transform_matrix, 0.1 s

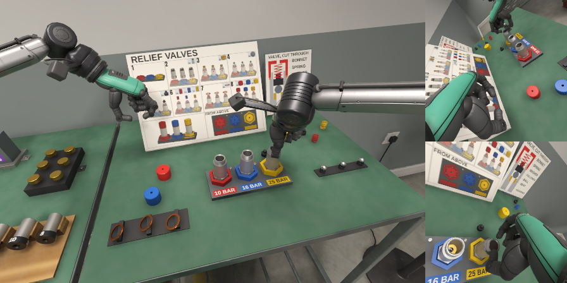R 577 9 83, 0 -1 -100, 100 -1 0, 13, tips 18 27 107, 18 67 108, 6 44 74, -10 40 64, -21 40 56. L 521 361 152, 0 0 -100, -51 86 0, 13, tips 17 -27 107, 17 -67 108, 6 -43 74, -10 -41 66, -22 -40 59. Base. Head 18 30. Camera 154 28 431, 74 26 -62, 30 -95 -5
right matrix: 0.009 1.000 -0.001 0.577 1.000 -0.009 -0.005 0.009 -0.005 -0.001 -1.000 0.083; gripper: 0.013; thumb: 0.018 0.027 0.107; index: 0.018 0.067 0.108; middle: 0.006 0.044 0.074; ring: -0.010 0.040 0.064; little: -0.021 0.040 0.056
left matrix: -0.862 -0.507 -0.003 0.521 -0.507 0.862 -0.003 0.361 0.004 -0.001 -1.000 0.152; gripper: 0.013; thumb: 0.017 -0.027 0.107; index: 0.017 -0.067 0.108; middle: 0.006 -0.043 0.074; ring: -0.010 -0.041 0.066; little: -0.022 -0.040 0.059
base: 0.000 0.000 0.000
head: 0.310 0.524

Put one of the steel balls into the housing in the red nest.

right matrix: 0.009 1.000 -0.001 0.576 1.000 -0.009 -0.005 0.008 -0.005 -0.001 -1.000 0.094; ring: -0.010 0.040 0.065; little: -0.022 0.040 0.058
left middle: 0.006 -0.044 0.073; ring: -0.010 -0.041 0.065
